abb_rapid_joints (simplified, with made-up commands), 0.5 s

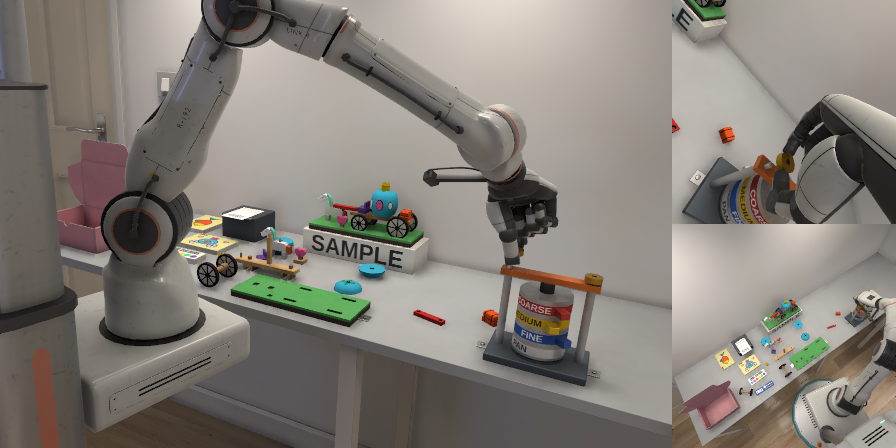R joints 52 18 100 42 47 -118, 557 -426 191, 17 -24 -96, 97 22 11, 10, tips 25 45 154, 25 89 156, 9 64 89, -15 61 80, -32 59 72. Torso joints 462. Base. Camera -429 -768 532, 75 59 -28, 63 -78 5
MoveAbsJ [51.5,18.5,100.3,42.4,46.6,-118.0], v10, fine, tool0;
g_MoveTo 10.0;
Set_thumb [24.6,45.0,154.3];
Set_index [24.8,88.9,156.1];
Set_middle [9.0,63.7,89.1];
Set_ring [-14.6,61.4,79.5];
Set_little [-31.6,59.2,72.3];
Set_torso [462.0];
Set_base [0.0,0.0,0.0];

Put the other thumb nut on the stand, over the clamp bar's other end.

MoveAbsJ [51.0,17.5,101.8,42.6,45.5,-118.0], v20, fine, tool0;
g_MoveTo 0.0;
Set_thumb [24.6,52.3,151.6];
Set_index [25.9,82.4,153.3];
Set_middle [8.9,63.7,89.0];
Set_ring [-14.8,61.8,79.1];
Set_little [-31.0,59.2,72.3];
